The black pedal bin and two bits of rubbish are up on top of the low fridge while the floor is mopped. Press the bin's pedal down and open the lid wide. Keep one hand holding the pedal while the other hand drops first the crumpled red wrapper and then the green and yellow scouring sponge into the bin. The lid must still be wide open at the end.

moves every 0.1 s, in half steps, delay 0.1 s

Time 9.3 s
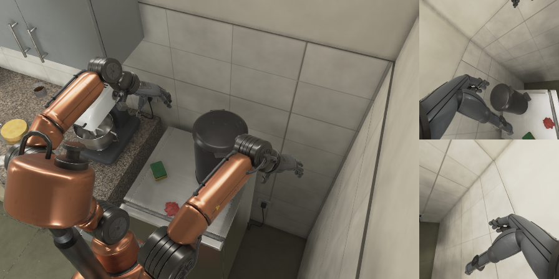C552 R552727391500600500592500538081t513490603i518589604m503590605r489590602e481693321 L460718445500600500407501462081t513510603i518411604m503411605r489410602e397689376

hold
R500502500
R500506500e500508500 L500506500e500508500
R500514498e500516500 L500514500e500516500
R500522498e500524500 L500522498e500524500
R500528500e500528500 L500528498e500528500
R500534500e500536500 L500534500e500536500
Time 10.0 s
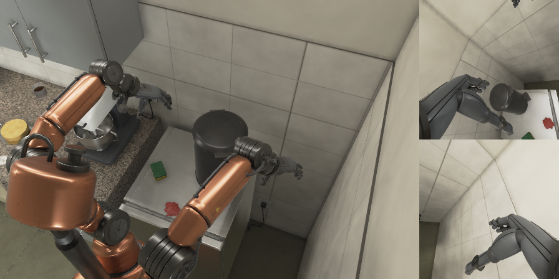C552 R552731391500600499592500538081t513490603i518589604m503590605r489590602e481697321 L460722445500600500407500462081t513510603i518411604m503411605r489410602e397693376

R500540500e500540500 L500540500e500540500
R500548500e500542498 L500548500e500542498
R500550500e500540498 L500550500e498542498
R500546498e500540498 L498546500e498542498
R500540498e500542500 L500540498e500542500
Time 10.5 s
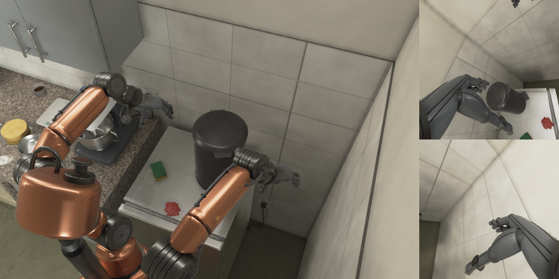C552 R552744391500600499592500538081t513490603i518589604m503590605r489590602e481708320 L460734445500600500407500462081t513510603i518411604m503411605r489410602e397704376

R500540500e500542500 L500540498e500542500
R500542500e500542500 L500542500e500542500
R500542500e500542500 L500542500e500542500
R500542500e500542500 L500542500e500542500
R498540500e500542500 L500540500e500542500
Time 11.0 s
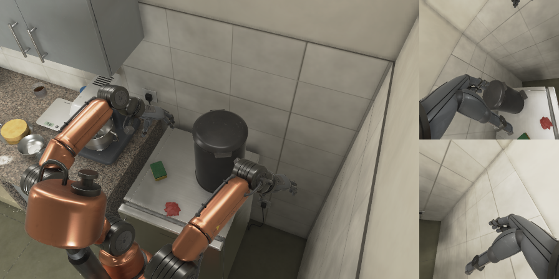C552 R552755391500600499592500538081t513490603i518589604m503590605r489590602e481720320 L460745445500600500407500462081t513510603i518411604m503411605r489410602e397716376

R498542498e500542500 L500542500e500542500
R500540498e500542500 L500540500e500542500
R500540500e500542500 L500538498e500542500
R500542500e500542500 L500542498e500542500
R500542500e500542500 L500542500e500542500
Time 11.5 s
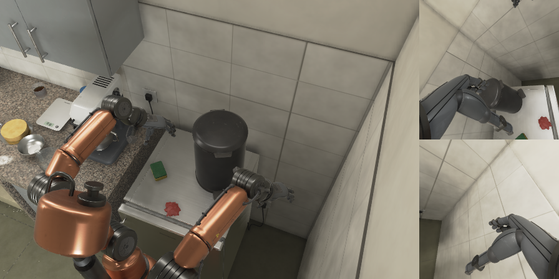C552 R552766391500600499592500538081t513490603i518589604m503590605r489590602e481731320 L460756445500600500407500462081t513510603i518411604m503411605r489410602e397727376

R500540500e500542500 L498540500e500542500
R500538500e500542500 L500538500e500542500
R500542500e500542500 L500542500e500542500
R500542500e500542500 L500542500e500542500
R500540498e500542500 L500540500e500542500
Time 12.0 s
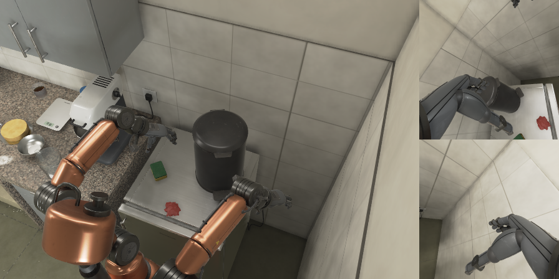C552 R552778391500600499592500538081t513490603i518589604m503590605r489590602e481742320 L460768445500600500407500462081t513510603i518411604m503411605r489410602e397738376

R500540498e500542500 L500540500e500542500
R500540500e500542500 L500540498e500542500
R500542500e500542500 L500542498e500542500
R500544500e500542500 L500542500e500542500
R500540500e500542500 L500540500e500542500
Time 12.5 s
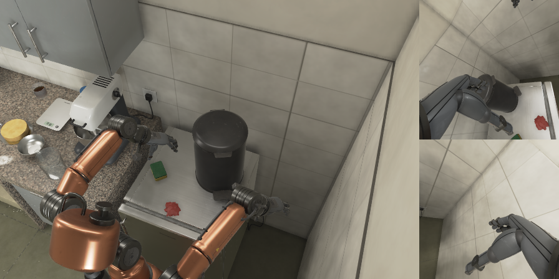C552 R552789391500600499592500538081t513490603i518589604m503590605r489590602e481753320 L460779445500600500407500462081t513510603i518411604m503411605r489410602e397750376

R500538500e500542500 L500538500e500542500
R500542498e500542500 L500542500e500542500
R500542498e500542500 L500542500e500542500
R500542500e500542500 L498542500e500542500
R500542500e500542500 L498542498e500542500
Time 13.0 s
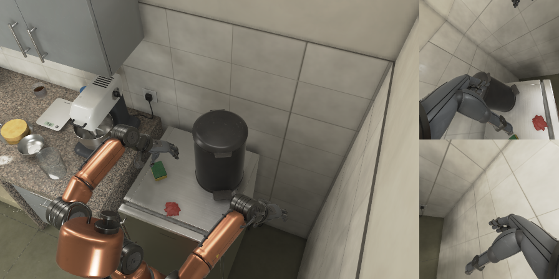C552 R552800391500600499592500538081t513490603i518589604m503590605r489590602e481765320 L460790445500600500407501462081t513510603i518411604m503411605r489410602e397761376

R500540500e500542500 L500540498e500542500
R500540500e500542500 L500540500e500542500
R500540500e500542500 L500540500e500542500
R500540500e500542500 L500540500e500542500
R498536500e500542500 L500536500e502542500
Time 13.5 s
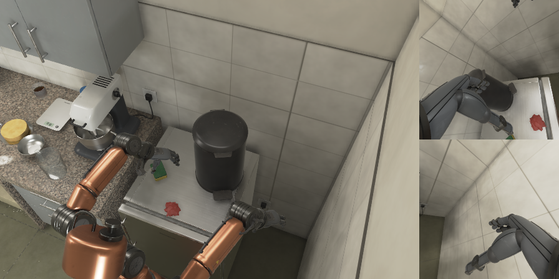C552 R552811391500600499592500538081t513490603i518589604m503590605r489590602e481776321 L460802445500600500407501462081t513510603i518411604m503411605r489410602e397772376

R498528500e500542502 L500528500e502540502
R500520500e500530502 L500520500e502530502
R500514498e500516500 L500514498e500516500
Re500506500 Le500506500
R500502498
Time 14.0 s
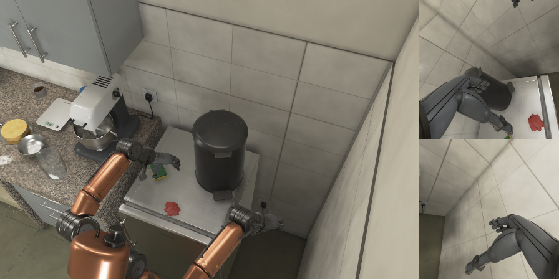C552 R552817391500600499592500538081t513490603i518589604m503590605r489590602e481783321 L460807445500600500407500462081t513510603i518411604m503411605r489410602e397779376

L500502500
hold
hold
hold
Rt508504502i500503499m500501500
Rt534525500i501510495m500509498r500504499
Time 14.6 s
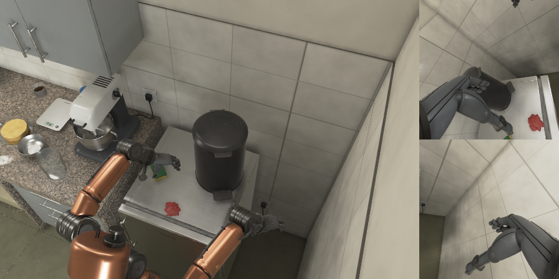C552 R552817391500600499592500538081t514490604i518590604m503590605r489590602e481783321 L460808445500600500407501462081t513510603i518411604m503411605r489410602e397779376

Rt549551488i503523486m500520495r499513495
Rt539570470i504527480m500531486r497520490
R500500500t504573461m500528484r497521486
Rt485551470i502510491m500514490r497514489
Rt486523486m501507493
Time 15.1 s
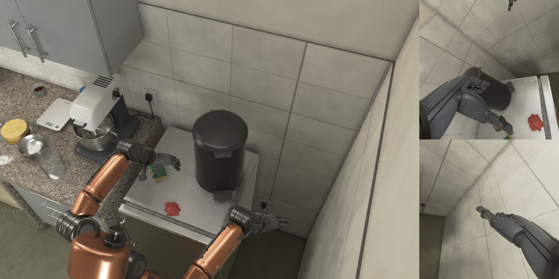C552 R552817391500600499592500538030t559578566i522617586m503625590r486614589e481783321 L460808445500600500407501462081t513510603i518411604m503411605r489410602e397779376

Rt490506498i499497503m500501499
R500500500t495493506i494476517m500480512r500489508
Rt491481510i492448523m500434514r503451514
Rt484470508i494434514m501416482r505423490
Rt475463499i498448503m502439462r505435463
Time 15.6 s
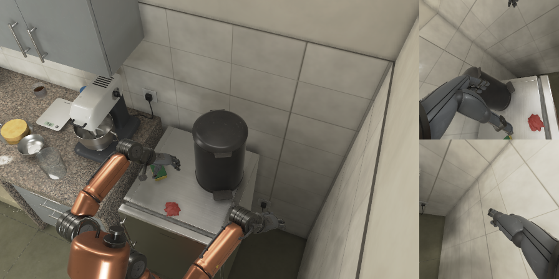C552 R552817391500600499592500538000t541568574i513570608m504561600r490565599e481783321 L460808445500600500407501462081t513510603i518411604m503411605r489410602e397779376

Rt478470496i501471497m501475466r502468460
Rt485481495
Rt493493498i501496499m500498494
Rt497498498m500500496r500500495
Rt499499499 Lm500502500
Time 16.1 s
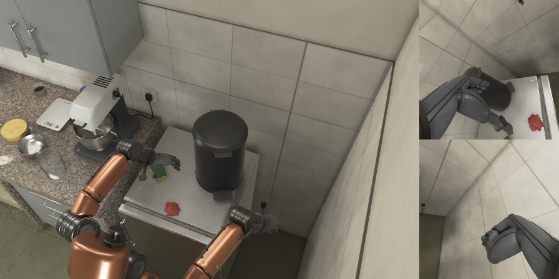C552 R552817391500600499592500538000t519538569i515541605m505536564r491533558e481783321 L460808445500600500407501462081t513510603i518411604m503411605r489410602e397779376

Rt499499499 Li498500500m500517498r500511501
Li496500500m500540486r500539494
Li496500500m501547466r501551474
Li497500500m502532462r502540458
Lm501512473r502518462
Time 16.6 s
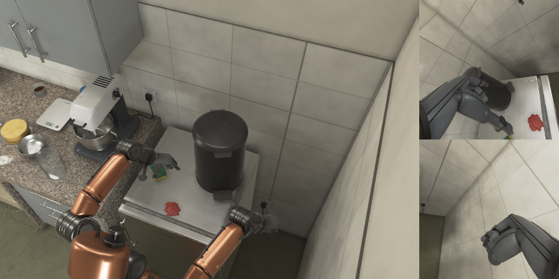C552 R552817391500600499592500538000t518537568i515541605m505537563r491534556e481783321 L460808445500600500407501462062t513510603i514411604m504461574r491463577e397779376

hold
hold
R490518521 L503498516502496498500r500500497
R481538543502496498500 L509498531503490497500
R473556563505486495500 L511500541507484494500
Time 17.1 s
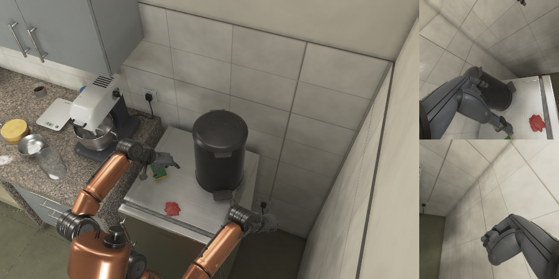C552 R550821395501600500592499539000t518537568i515541605m505537563r491534556e481784323 L461807448502600501409502459061t513511603i513411604m505463563r492467556e398778377

R468564570510478492500 L511500541510478492500
R465568573512476491500 L510498539514474491500
R463568574512476489500 L510496539514472491500
R464570577512474489500 L511496543514472489500
R464568577514474491500 L511500543512474489500
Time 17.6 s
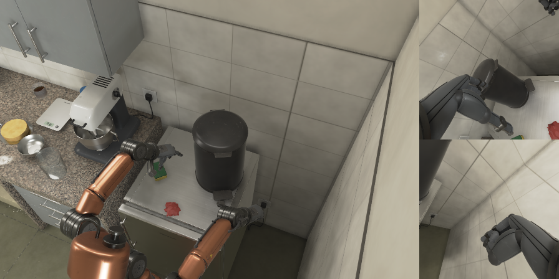C552 R541840415508599510581487558000t518537568i515541605m505537563r491534556e478786329 L465807460509599514421515440061t513511603i513411604m505463563r492467555e401778377

R465570575514474491500 L513498540512474489500
R465570575512474489500 L513498540514472491500
R467570575512474489500 L511500543514472491500
R465570575512474489500 L511500543514472489500
R465568575512474491500 L513498540514472489500
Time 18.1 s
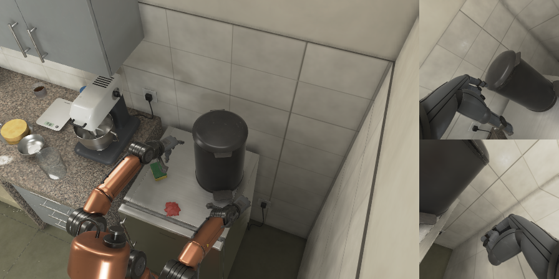C552 R532859436513596524563473573000t518537568i515541605m505537563r491534556e477793342 L468807472513595528441530425061t513511603i513411604m505463563r492467555e407776376

R465568575514474491500 L513498540512474491500
R467570575514474489500 L513496540512472491500
R465570575512474489500 L511496543514472489500
R467570575512476491500 L511498541514472489500
R469570572512476491500 L510498537512474489500
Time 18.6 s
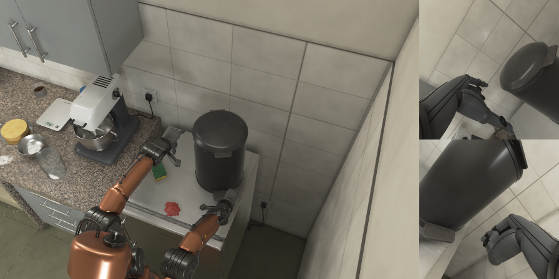C552 R523877457514591538541460582000t518537568i515541605m505537563r491534556e477809358 L472806483512590542465543417061t513511603i513411604m505463563r492467555e421774376

R474572567512476489500 L512496534512476491500
R480570558512478491500 L509496533510478492500
R485564544509482494500 L508498527509482494500
R491554533505488495500 L505500523507486494500
R494542522503494497500 L505498521505492497500
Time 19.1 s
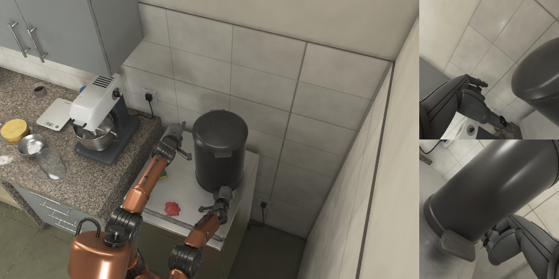C552 R518895471513587548523451584000t518537568i515541605m505537563r491534556e480829367 L475806492510585551483552416061t513511603i513411604m505463563r492467555e438776376

R497532515 L503498522
R498518509 L501498514500498500500
hold
hold
hold
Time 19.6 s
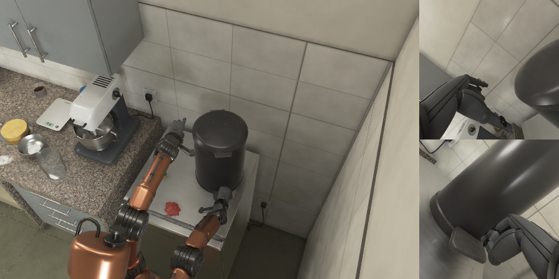C552 R517900474513587548522450584000t518537568i515541605m505537563r491534556e481835369 L475806495509585552485553416061t513511603i513411604m505463563r492467555e440776378

hold
hold
R499510496
R498530492
R498546492
R499552496
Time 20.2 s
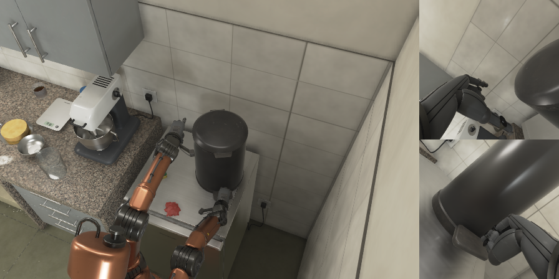C552 R517904473513587548522450584000t518537568i515541605m505537563r491534556e480837370 L475806495509585552485553417061t513511603i513411604m505463563r492467555e440776378

R500550500
R500560498
R500558500
Ri500498499
L503504505
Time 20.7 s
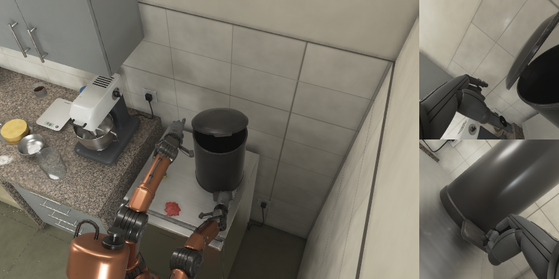C552 R517910472513585551522448582000t518537568i514542605m505537563r491534556e480842371 L475806494509585552485553417061t513511603i513411604m505463563r492467555e440776378

hold
R500526500i501496498
Ri500496499 L500500502
Ri500497499
hold
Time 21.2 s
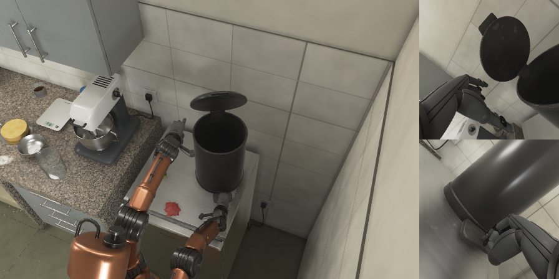C552 R517912473513586549522449583000t518537568i514541605m505537563r491534556e480844371 L475806495509585552485553417061t513511603i513411604m505463563r492467555e440776378

hold
Ri500499500
hold
R500514498
R502516500i500497499 L502500502
R502520500 Le483496506
R502522498
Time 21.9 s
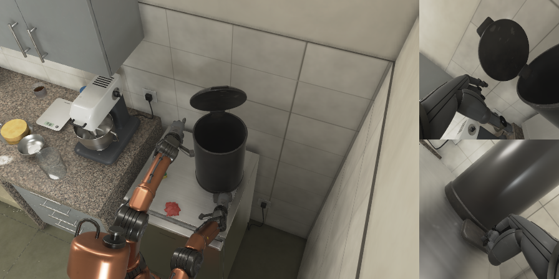C552 R517913473513586550522449583000t518537568i514540605m505537563r491534556e480844371 L475806495509585552485553417061t513511603i513411604m505463563r492467555e439776379

Le475496509
R502524498
Le474498512
R502526498 L503502503e468498513
Le468498515
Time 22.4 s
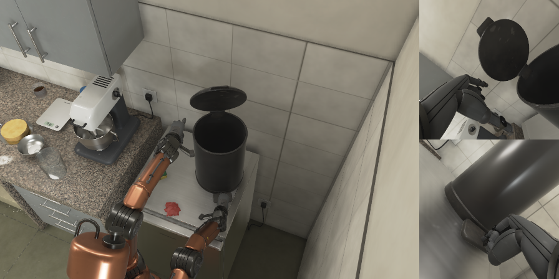C552 R517913473513586550522448583000t518537568i514541605m505537563r491534556e480844371 L475806494509585553485553417061t513511603i513411604m505463563r492467555e432775381

Le470498515
Le470500515
L501504504e469500517
R502526500 Le469502517
Ri501496499 L503504503498502500500e469502519
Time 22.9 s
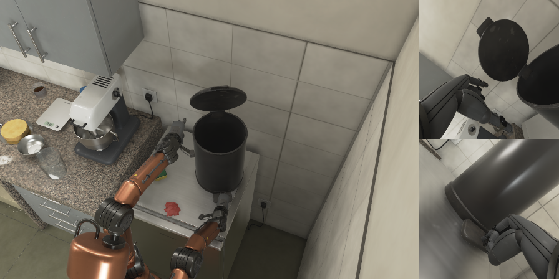C552 R517913473513585550522448583000t518537568i514541605m505537563r491534556e480844371 L475806495509585553486553417061t513511603i513411604m505463563r492467555e424775386

Le469504519
Le471504519
Le475504518
Ri500496498 L503502503e477504517
L512506510e484508528
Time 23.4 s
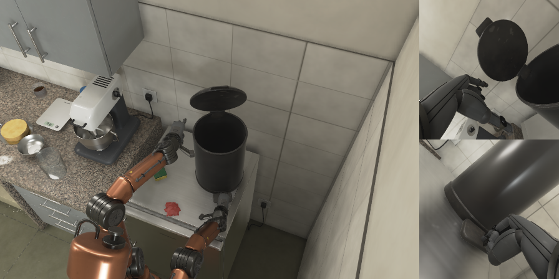C552 R517913473513585550522448583000t518537568i515541605m505537563r491534556e480844371 L475806494510585552485553417061t513511603i513411604m505463563r492467555e417776391

L536512523
Ri501494498 L558518539
Ri501494498 L573522552
Ri501493498 L577522561
Ri501495498 L573522570
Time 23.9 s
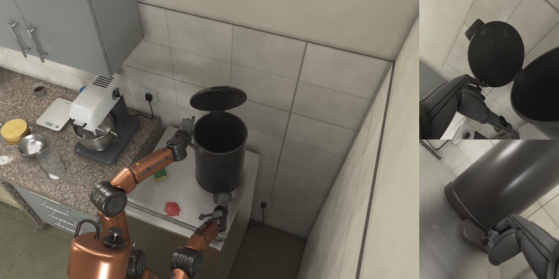C552 R517913473513585550522448583000t518537568i514541605m505537563r491534556e480844371 L487809503510585552485553416061t513511603i513411604m505463563r492467555e421783411

L559518575
L541514575502500502500
Ri501495498 L524508573
L512506565
Ri501496498 L504504554
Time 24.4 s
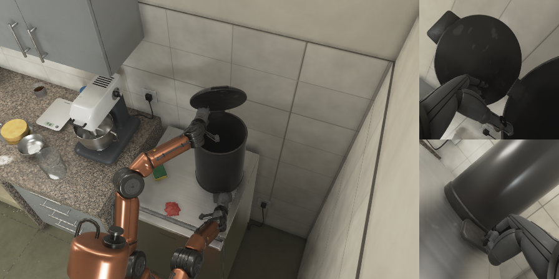C552 R517913473513585550522448583000t518537568i515539604m505537563r491534556e480845371 L499812521509585552485553417061t513511603i513412604m505463563r492467555e431796429

L500502545
R499528496i500496498 L499502533i500497499
L499504516i500497499
Li500497499
Li500499500
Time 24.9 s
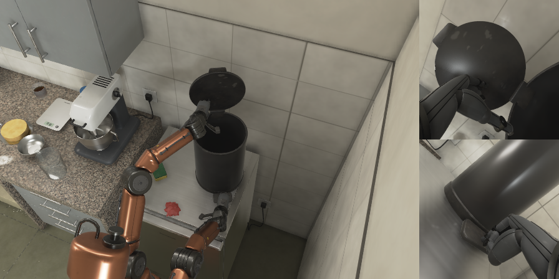C552 R517913473513585550522448583000t518537568i515539604m505537563r491534556e480845371 L499813529509585552485553417061t513511603i513411604m505463563r492467555e434800433

hold
L501500504i500501500
L498502502
Ri500497498 L483506485498502500500
L462510467498504500500
L444514449495512503500
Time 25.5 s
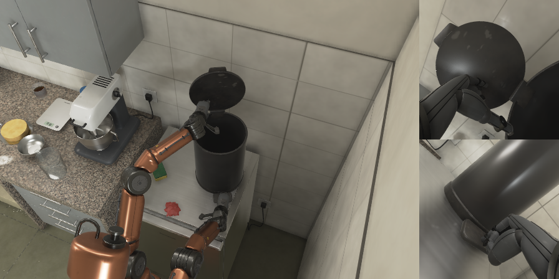C552 R517913473513585550522448583000t518537568i515539604m505537563r491534556e480844371 L497813527510585552484553417061t513511603i513411604m505463563r492467555e429796429

L433522439490520508500
L430530433486526509500
Ri500497498 L434538432486528509500
Ri500497498 L446540440488524509500
Ri500498498 L458542450490520508500
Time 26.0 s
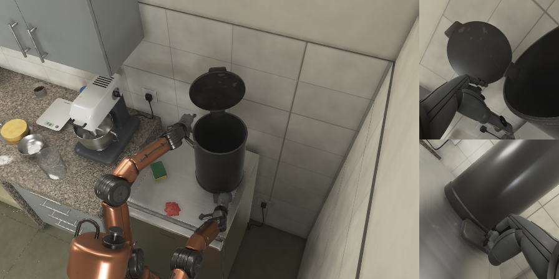C552 R517913473513585550522448583000t518537568i514540604m505537563r491534556e480845371 L479821509513590542464544418061t513511603i513411604m505463563r492467555e418782407

Ri500498499 L466544454489520506500
Ri500499499 L467550454489520506500
Ri500499499 L469556451490522508500
Ri500500499 L472566449488524511500
Ri500500499 L474578448486526511500
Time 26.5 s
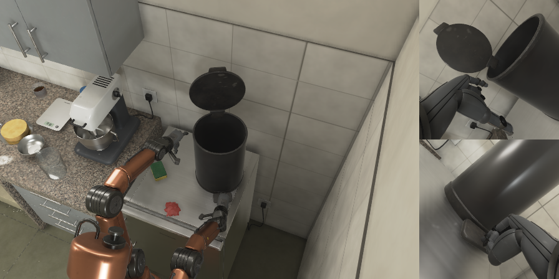C552 R517913473513585550522448583000t518537568i514540604m505537563r491534556e480845371 L469834495513594532446534423061t513511603i513411604m505463563r492467555e413779398

Ri500501499 L476586448486528511500
Ri499501500 L481590449486528511500
Ri499502500 L481590449486528511500
Ri499502500 L481590451486528511500
Ri499502500 L481590451486528509500
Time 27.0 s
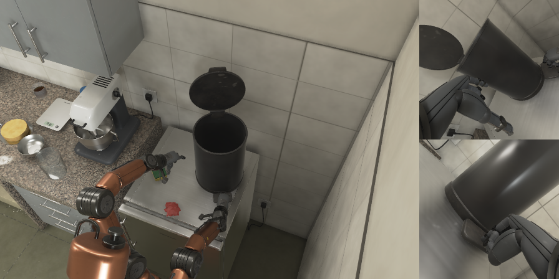C552 R517913473513585550522448583000t518537568i514541605m505537563r491534556e480844371 L463857480510598517425519436061t513511603i513411604m505463563r492467555e407780400

Ri499502500 L483592449486528509500
Ri499503500 L483588450488528511500
Ri499503500 L484586452488528511500
Ri499503500 L484578456490524508500
Ri499503500 L486570462492520508500
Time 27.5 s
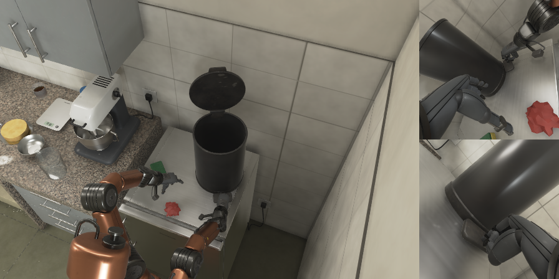C552 R517913472513585550522448583000t518537568i514541605m505537563r491534556e480844371 L458880466504600504411506456061t513511603i513411604m505463563r492467555e413782407

Ri499504500 L487558470493512506500
Ri499504500 L493546475497506503500
L494532483
Ri499505500
hold
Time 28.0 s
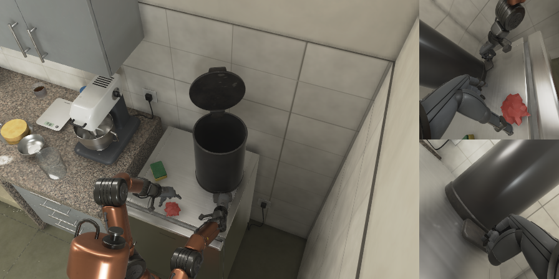C552 R517913472513585550522448583000t518537568i514541605m505537563r491534556e480844371 L455892459502600500407502463061t513511603i513411604m505463563r492467555e418784412

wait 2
Ri499505501
L503502505
Ri499506501
Ri499506501 L503502505
Ri499506501
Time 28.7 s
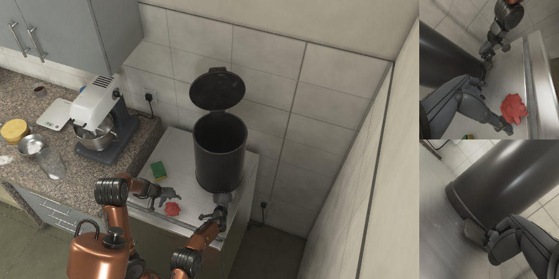C552 R517913472513586550522448583000t518537568i514542605m505537563r491534556e480844371 L456892459502600501407502463061t513511603i513411604m505463563r492467555e419784412

Ri499506501
Ri499506501
Ri499506501
Ri499506501
Ri499506501
Ri499506501
Ri499506501
Ri499506501 L501512504
Ri499506501 L501538504
Ri499506501 L501564504
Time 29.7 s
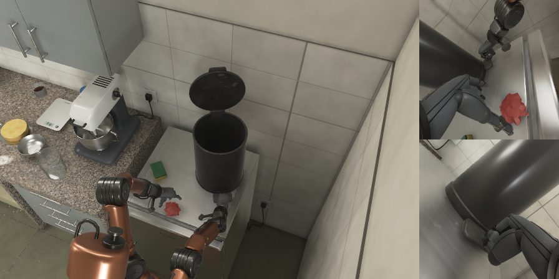C552 R517913472513586550522448583000t518537568i514543605m505537563r491534556e480844371 L456895459502600501407502463061t513511603i513411604m505463563r492467555e422785415

Ri499506501 L501578506
Ri499506501 L501580506
R502526502i499506501 L501572504
Ri499506501 L500558502
Ri499506501 L502540502e533532528
